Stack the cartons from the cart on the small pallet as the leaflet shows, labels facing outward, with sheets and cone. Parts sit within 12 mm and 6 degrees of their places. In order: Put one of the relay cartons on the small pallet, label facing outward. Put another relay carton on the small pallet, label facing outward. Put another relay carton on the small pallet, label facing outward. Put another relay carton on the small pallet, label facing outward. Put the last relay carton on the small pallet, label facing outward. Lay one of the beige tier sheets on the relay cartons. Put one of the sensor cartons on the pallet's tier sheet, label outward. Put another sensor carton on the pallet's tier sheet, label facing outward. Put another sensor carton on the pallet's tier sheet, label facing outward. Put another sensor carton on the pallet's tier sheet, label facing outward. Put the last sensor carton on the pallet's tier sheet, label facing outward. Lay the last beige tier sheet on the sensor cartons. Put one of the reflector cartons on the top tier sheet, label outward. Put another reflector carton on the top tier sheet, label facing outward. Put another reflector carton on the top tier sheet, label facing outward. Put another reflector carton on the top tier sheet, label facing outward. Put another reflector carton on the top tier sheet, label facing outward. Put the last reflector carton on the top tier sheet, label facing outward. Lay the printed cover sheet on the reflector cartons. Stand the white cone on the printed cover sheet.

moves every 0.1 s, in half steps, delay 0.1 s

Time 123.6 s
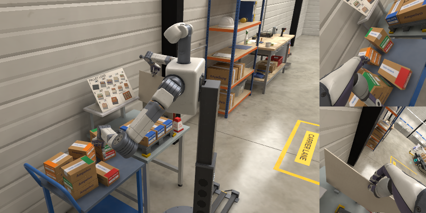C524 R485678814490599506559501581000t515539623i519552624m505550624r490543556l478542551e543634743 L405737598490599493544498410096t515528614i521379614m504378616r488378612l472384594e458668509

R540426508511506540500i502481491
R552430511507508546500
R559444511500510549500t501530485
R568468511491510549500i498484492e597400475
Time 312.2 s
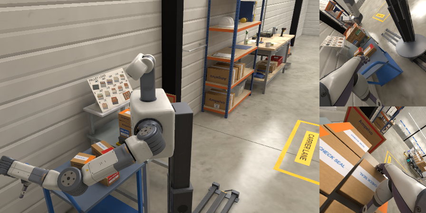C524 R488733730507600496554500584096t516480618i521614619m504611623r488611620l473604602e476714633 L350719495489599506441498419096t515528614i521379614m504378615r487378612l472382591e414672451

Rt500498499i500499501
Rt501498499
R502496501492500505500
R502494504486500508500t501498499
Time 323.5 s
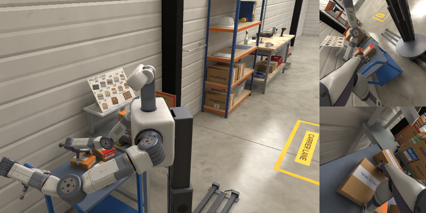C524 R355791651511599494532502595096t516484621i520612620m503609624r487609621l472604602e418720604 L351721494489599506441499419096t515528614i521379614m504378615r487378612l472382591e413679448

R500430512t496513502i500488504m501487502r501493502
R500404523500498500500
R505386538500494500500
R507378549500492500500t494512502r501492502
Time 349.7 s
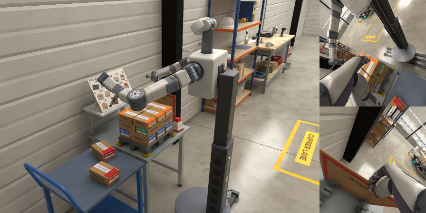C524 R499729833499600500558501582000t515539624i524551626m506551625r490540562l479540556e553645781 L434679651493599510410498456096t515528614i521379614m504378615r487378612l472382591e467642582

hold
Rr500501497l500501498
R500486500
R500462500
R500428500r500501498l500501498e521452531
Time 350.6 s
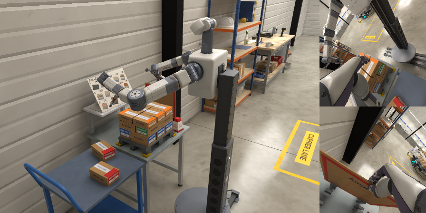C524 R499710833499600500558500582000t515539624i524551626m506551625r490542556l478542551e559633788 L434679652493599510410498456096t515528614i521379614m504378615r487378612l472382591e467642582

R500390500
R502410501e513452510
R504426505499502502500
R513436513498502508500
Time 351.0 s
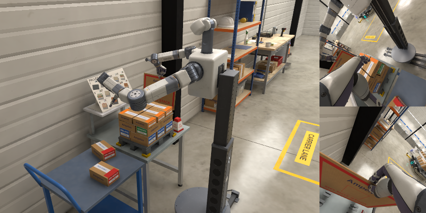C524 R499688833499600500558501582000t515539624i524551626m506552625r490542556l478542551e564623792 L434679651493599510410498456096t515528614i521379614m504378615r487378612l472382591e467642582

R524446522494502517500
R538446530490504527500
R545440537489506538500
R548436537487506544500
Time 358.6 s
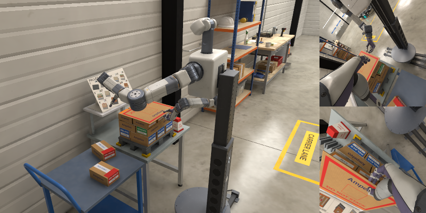C524 R508726710420517557514599490016t515531624i524562625m506562625r490540566l479539560e609701723 L434679651493599510410498456096t515528614i521379614m504378615r487378612l472382591e467642582

R474500519
R484500511
hold
R500500500
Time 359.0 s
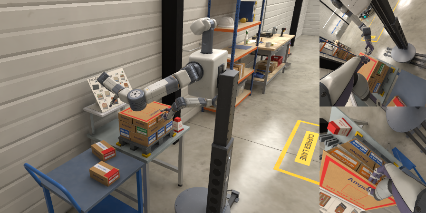C524 R503726714420517557513599490015t515531624i524562625m506561625r490540566l479539560e606702724 L433679651493599510410498456096t515528614i521379614m504378615r487378612l472382591e467642582

hold
R501500498t500496500i500505500m500505500
R515496491t500484500i501516500m500517500e508498502
R534490479501498498500t500478500i500524500m500523500e521496501
R548486480501492498500i500519500
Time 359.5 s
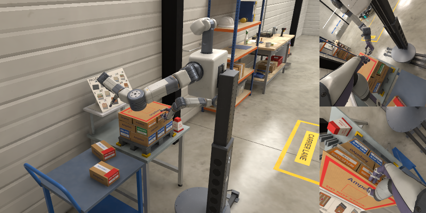C524 R504726713420517557513599490025t514527624i524567625m506567625r490540566l479539560e606702724 L433679651493599510410498456096t515528614i521379614m504378615r487378612l472382591e467642582

R553484490504482498500i499510500
R554480512507472500500m500503500
R554476526512460500500
R551476543515454502500e564448621
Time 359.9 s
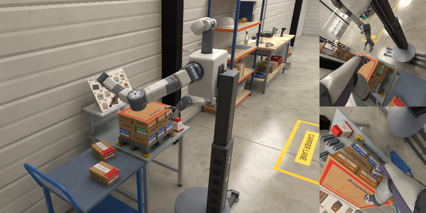C524 R513722711414516549516599494061t514509624i524586625m506585625r490540566l479539560e615699730 L434679651493599510410498456096t515528614i521379614m504378615r487378612l472382591e467642582

R549478551516450505500e562428636
R542478558516448508500e554408641
R537478562516448508500i500499500e549388638
R530478570515448509500
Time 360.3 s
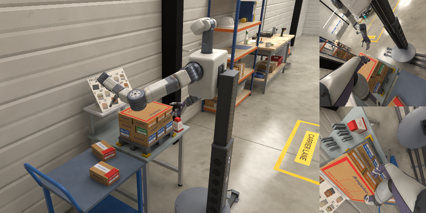C524 R522717719402510519512599509062t514509624i524586625m506585625r490540566l479539560e627686755 L434679652493599510410498456096t515528614i521379614m504378615r487378612l472382591e467642582

R526478577515448509500
R522474586517448510500
R518472593520448510500
R515472601523450509500
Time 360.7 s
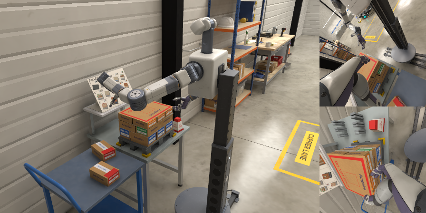C524 R528713732401504485500598522062t514509624i524585625m506585625r490540566l479539560e635659778 L434679651493599510410498456096t515528614i521379614m504378615r487378612l472382591e467641582

R513476602525452508500
R510486586524460507500
R510498565520470505500
R508504545517478503500
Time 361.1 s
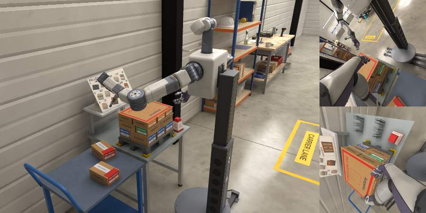C524 R531708751411503455486592536062t514509624i524585625m506585625r490540566l479539560e638635787 L434679651493599510410498456096t515528614i521379614m504378615r487378612l472382591e467641582

R507506542517480503500
R508514540520482503500
R514528539523482500500e536538468
R514532539528482501500e537548462
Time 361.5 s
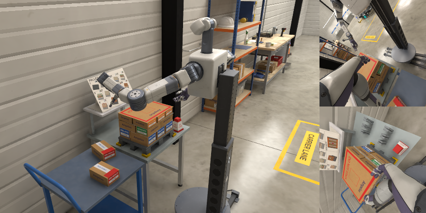C524 R533710759418508443478587544062t514509624i524585625m506585625r490540566l479539560e641634785 L433679651493599510410498456096t515528614i521379614m504378615r487378612l472382591e467641582

R518538539532482501500e533548462
R519552538539482501500e519544469
R524566534547480500500e510540476
R522570530549478500500e503538480
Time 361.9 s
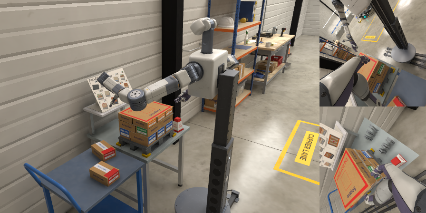C524 R537718766426521436472576558062t514509624i524585625m506585625r490540566l479539560e647644778 L434679651493599510410498456096t515528614i521379614m504378615r487378612l472382591e467642582

R524568526551480501500e501532484
R520564524551480501500e503538476
R520560521551478501500e508544467
R518558520549478497500e507548462
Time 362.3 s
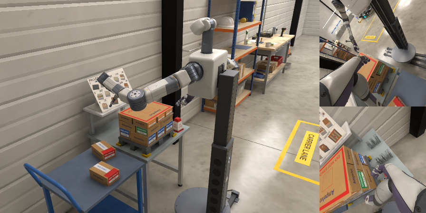C524 R541732771435543437461553576062t514509624i524585625m506585625r490540566l479539560e648651774 L433679651493599510410498456096t515528614i521379614m504378615r487378612l472382591e467642582

R512554519549478493500e506550459
R506548518548476490500e503556453
R499544516547476484500e501564444
R494536513545476481500
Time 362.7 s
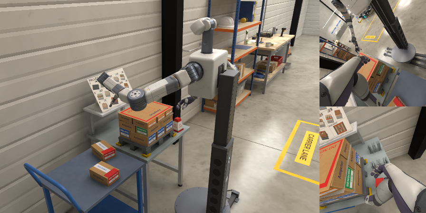C524 R544744775447565446450527582062t514509624i524585625m506585625r490540566l479539560e649661766 L434679651493599510410498456096t515528614i521379614m504378615r487378612l472382591e467642582

R489530510545478476500
R485528509545480473500
R484526507543480472500
R481524507542480470500
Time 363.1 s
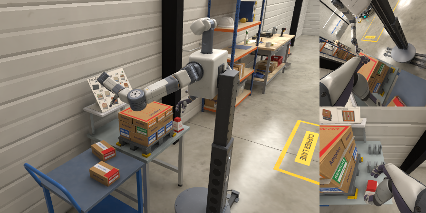C524 R543751778466586462440511579062t514509624i524585625m506585625r490540566l479539560e647673756 L434679651493599510410498456096t515528614i521379614m504378615r487378612l472382591e467642582

R481524505542482470500
R479524504541484471500
R482522503537486474500
R485520502530488478500
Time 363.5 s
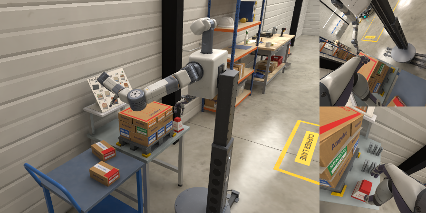C524 R540757780488598485432503573062t514509624i524585625m506585625r490540566l479539560e639683750 L434679651493599510410498456096t515528614i521379614m504378615r487378612l472382591e467642582

R490518501519492484500
hold
R499504502504498498500
hold
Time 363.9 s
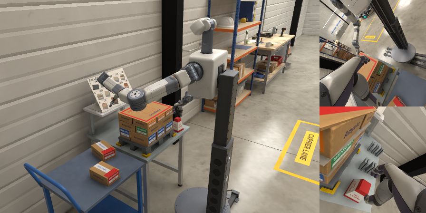C524 R538760781500600499428501569062t514509624i524585625m506585625r490540566l479539560e634687747 L433679651493599510410498456096t515528614i521379614m504378615r487378612l472382591e467642582

hold
R501520498
R500540500
R498552499
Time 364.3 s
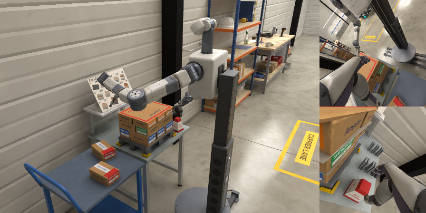C524 R539763781500600500427500569062t514509624i524585625m506585625r490540566l479539560e634687747 L434679651493599510410498456096t515528614i521379614m504378615r487378612l472382591e467642582

R499550502
R500548500
R500542500
R501526498
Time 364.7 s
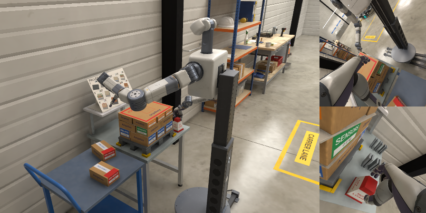C524 R539772781500600500427500569062t514509624i524585625m506585625r490540566l479539560e630690744 L434679651493599510410498456096t515528614i521379614m504378615r487378612l472382591e467642582

R500510500
hold
Rt501507500i500494500m500494500
Rt501513500i500488500m500488500
Ri500488500m500488500
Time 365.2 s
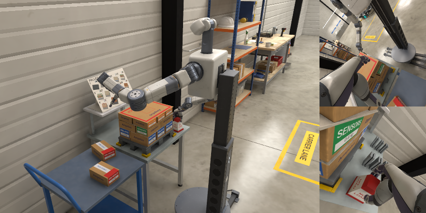C524 R539775781500600500427500569060t515510624i524584625m506584625r490540566l479539560e629691743 L434679651493599510410498456096t515528614i521379614m504378615r487378612l472382591e467642582

Rt500511500i500488500m500488500
Rt500501500i500501500m500501500
Rt500506499i500500499m500500499r500501498l500500498
Rt501507499r500500497
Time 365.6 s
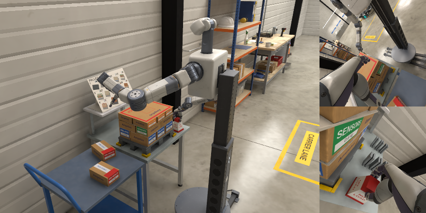C524 R539774781500600500427500569043t515516625i524574626m506575626r490540566l479539560e629691743 L434679651493599510410498456096t515528614i521379614m504378615r487378612l472382591e467642582

Rt500508499i500495500m500496499l500500497
Rm500495499r500500497
Rr500500497l501500498
Rr500500497l501501498
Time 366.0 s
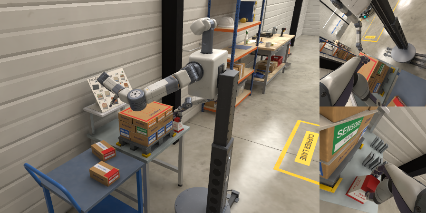C524 R539775781500600500427500569043t515518624i524576626m506576625r490540563l479539557e629691743 L434679651493599510410498456096t515528614i521379614m504378615r487378612l472382591e467642582

Ri499496499r500500497l501501498
R500488500
R500468500t501507499r500501498l500500498
R496436502
